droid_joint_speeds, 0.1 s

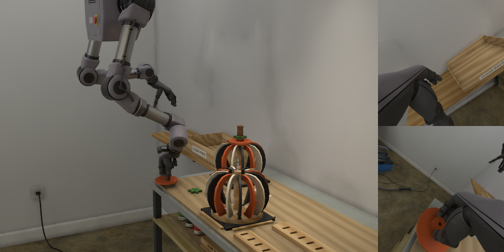R joints -27 9 89 50 -67 -107, 140 -225 51, 0 0 -100, 2 100 0, 26, tips 14 26 124, 22 68 125, 5 68 125, -11 40 61, -27 38 56. L joints -20 14 117 9 -59 7, 372 324 259, 0 0 -100, -100 0 0, 96, tips 15 12 123, 26 -105 124, 5 -106 125, -16 -106 122, -40 -102 103. Torso joints 789. Base. Camera -622 -2018 697, 43 88 -21, 90 -44 0

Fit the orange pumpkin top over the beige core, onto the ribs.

[-0.41, 0.32, 0.42, 0.39, 0.88, 1.10, 0.88, 0.000, 0.000, 0.000, 0.000, 0.000, 0.000, 0.000, 0.000, 0.000, 0.000, 0.000, 0.000, 0.000, 0.000, 0.000, 0.00, 0.00, 0.00, 0.00, 0.00, 0.00, 0.00, 0.000, 0.000, 0.000, 0.000, 0.000, 0.000, 0.000, 0.000, 0.000, 0.000, 0.000, 0.000, 0.000, 0.000, 0.000, 0.000, 0.000, 0.000, 0.00]
